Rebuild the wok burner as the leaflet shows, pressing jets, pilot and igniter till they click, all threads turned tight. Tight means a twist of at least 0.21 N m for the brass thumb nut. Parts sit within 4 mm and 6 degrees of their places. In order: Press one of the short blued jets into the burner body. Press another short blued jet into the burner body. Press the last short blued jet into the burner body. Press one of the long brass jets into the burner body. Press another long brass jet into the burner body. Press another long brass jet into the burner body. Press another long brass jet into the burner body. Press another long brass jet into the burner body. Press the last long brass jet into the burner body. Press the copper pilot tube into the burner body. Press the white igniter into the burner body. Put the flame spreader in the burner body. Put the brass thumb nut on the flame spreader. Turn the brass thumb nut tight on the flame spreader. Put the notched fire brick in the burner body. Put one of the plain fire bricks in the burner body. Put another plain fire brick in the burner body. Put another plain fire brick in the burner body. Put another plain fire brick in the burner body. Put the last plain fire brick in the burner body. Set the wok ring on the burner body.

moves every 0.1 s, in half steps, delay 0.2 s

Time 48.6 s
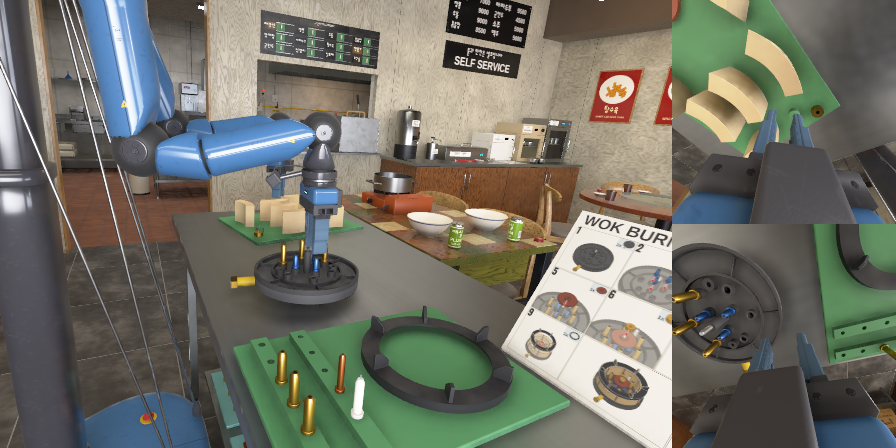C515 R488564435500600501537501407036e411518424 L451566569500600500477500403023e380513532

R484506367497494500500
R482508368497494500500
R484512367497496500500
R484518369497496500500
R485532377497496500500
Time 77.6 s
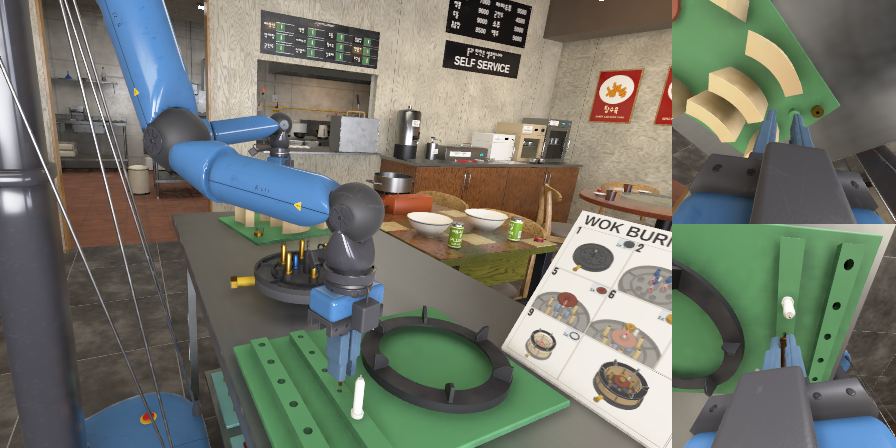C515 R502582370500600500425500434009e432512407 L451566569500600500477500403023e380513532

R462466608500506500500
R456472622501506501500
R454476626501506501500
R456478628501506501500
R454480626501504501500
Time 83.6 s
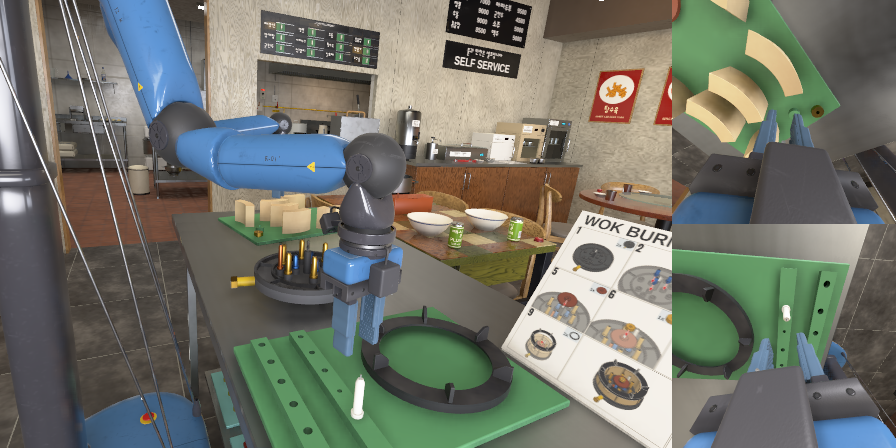C515 R507572359500600500425500434036e439507401 L451566569500600500477500403023e380513532

hold
hold
hold
R500516500
R501534501
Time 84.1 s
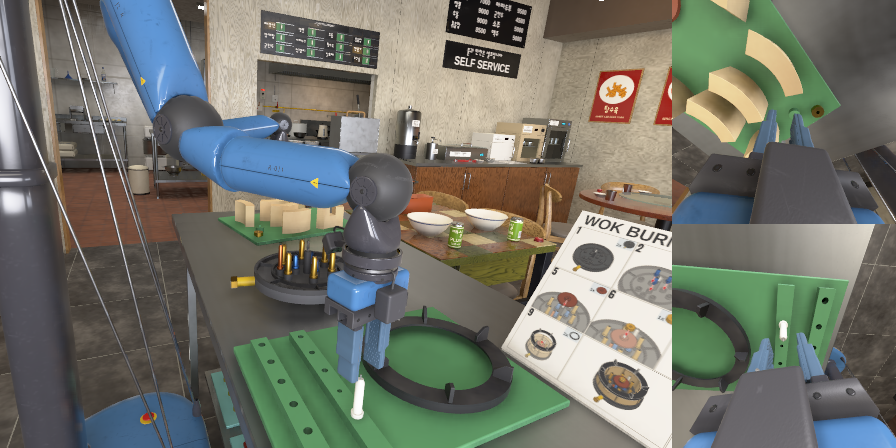C515 R508575357500600500425500434036e441506399 L451566569500600500477500403023e380513532

R501548501
R501554501
R500548500500500500500
R500536500500500500464
R499522501
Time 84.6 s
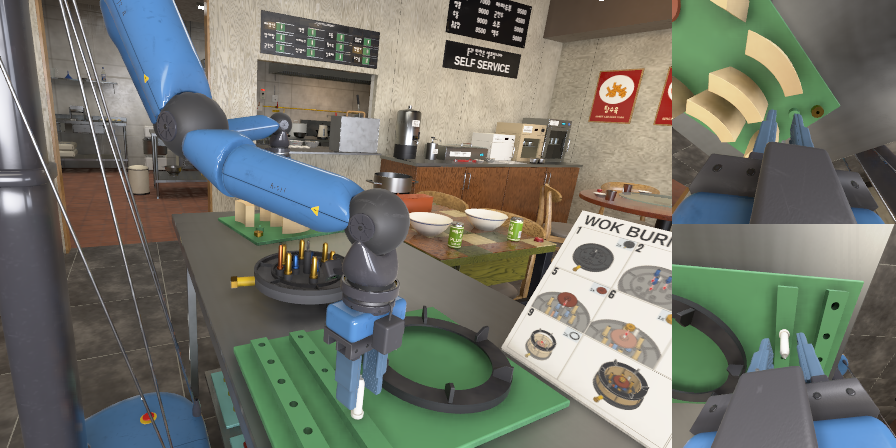C515 R508586357500600500425500434036e443505398 L451566569500600500477500403023e380513532

R500510500
hold
hold
hold
hold
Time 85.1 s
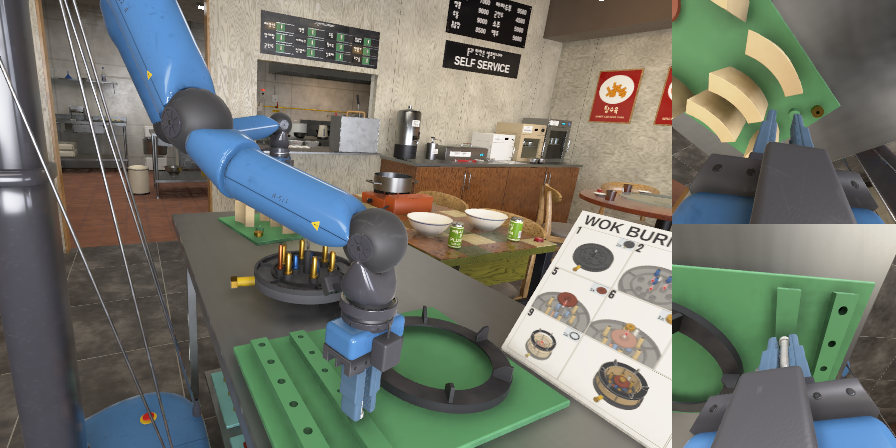C515 R508590357500600500425500434011e445504397 L451566569500600500477500403023e380513532

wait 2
R500478500 L511484503503486500519
R498454504 L528468506504470499500
R498446521 L546446511506450497500
R497450547 L560428514510432496500
R495458585501502501500 L569418517511422495500
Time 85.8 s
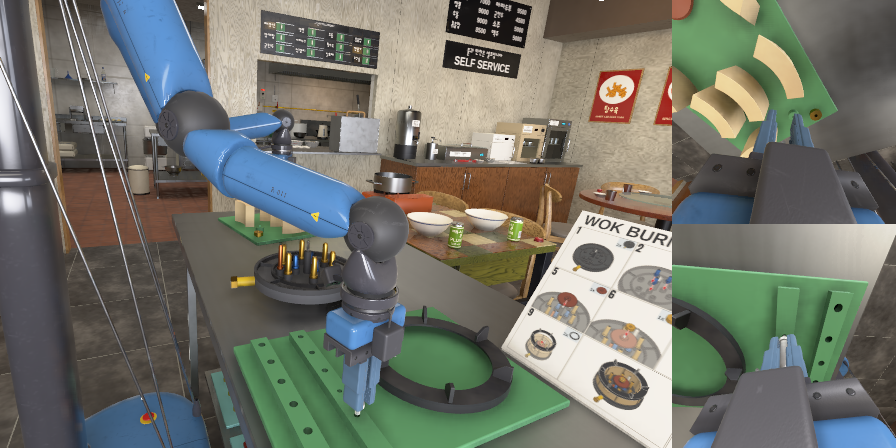C515 R508585357500600500425500434011e443505398 L454563570500600502488502401023e383512533

R493466617501504501500 L570418516510420493500
R491474630500506500500 L572418517510422490500
R489478634500506500500 L570416516512422489500
R491480636501504501500 L569414517510420488500
R491482636501504501500 L569416515510422485500
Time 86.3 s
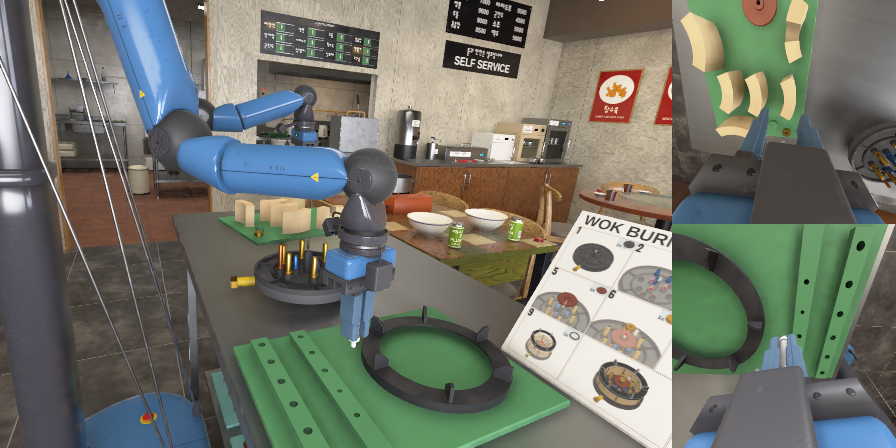C515 R507574381500600499423500436011e432512411 L472542574501599512555510417042e400504538

R491482636503506500500 L570418516510424485500
R491482636503506500500 L566422514509428483500
R491482636501506501500 L551438513507442485500
R491482636501504501500 L532458508506462489500
R491480636503504500500 L515480505503482494500
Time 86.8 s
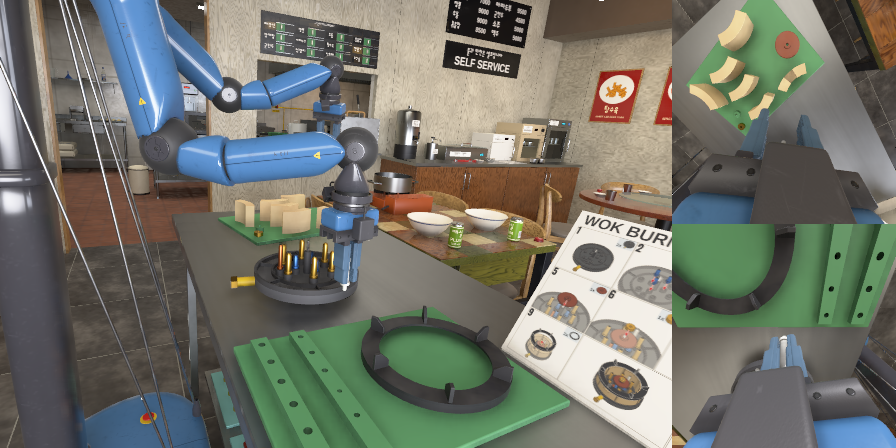C515 R504569418500600499420500440011e424515422 L491519579501597523597505477042e419488541

R491482636503506500500 L504494502
R489486637500506500500
R491494633500504500500
R493520620503504500500
R495544599503504500500
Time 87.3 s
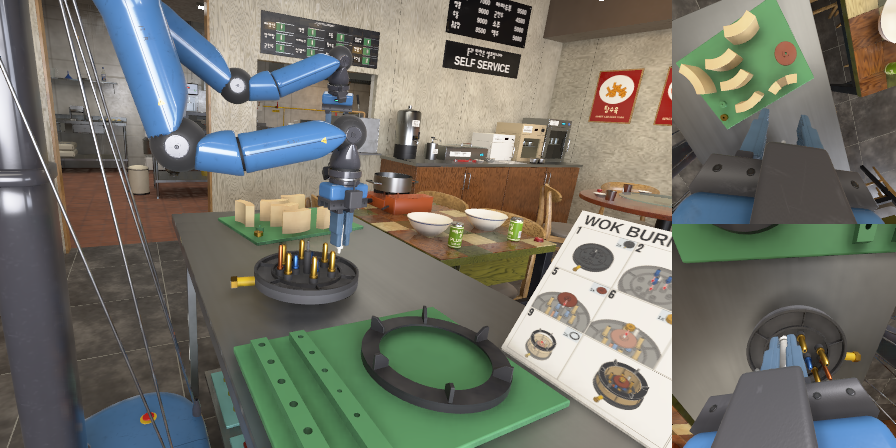C515 R501564458500600499417499444011e427514432 L496514580501597526600500494042e423483541

R494554561
R496550525
R498532507
hold
L499498499
